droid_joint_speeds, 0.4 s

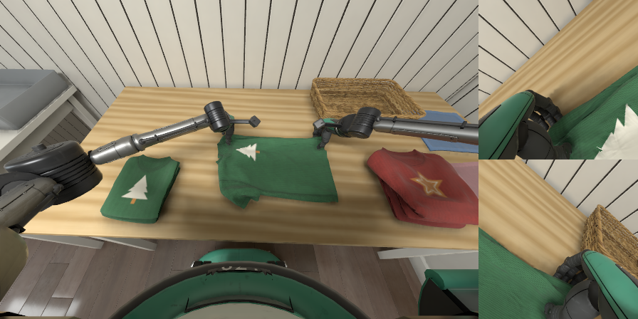R joints 101 65 -122 101 46 -38 67, 547 -313 21, 2 0 -100, 100 -5 2, 35, tips 15 22 124, 21 72 125, 4 72 125, -13 72 122, -27 74 109. L joints 65 28 -77 93 29 -71 64, 562 39 25, 1 1 -100, -100 6 -1, 34, tips 15 -23 124, 21 -71 125, 4 -71 125, -12 -72 121, -27 -74 109. Torso joints 256. Base. Head 0 49. Camera 125 0 498, 57 0 -82, 0 -100 0

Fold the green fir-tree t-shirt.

[0.01, 0.00, 0.00, 0.00, 0.01, -0.01, -0.01, 0.58, -0.001, -0.003, 0.000, 0.000, 0.004, 0.000, 0.000, 0.004, 0.000, 0.000, 0.005, 0.000, 0.000, 0.003, 0.000, 0.01, 0.00, 0.01, 0.00, 0.01, -0.01, -0.01, 0.58, 0.000, 0.003, 0.000, 0.000, -0.005, 0.000, 0.000, -0.005, 0.000, 0.000, -0.005, 0.000, 0.000, -0.003, 0.000, 0.000, 0.000, 0.000, 0.000, 0.00, 0.00]
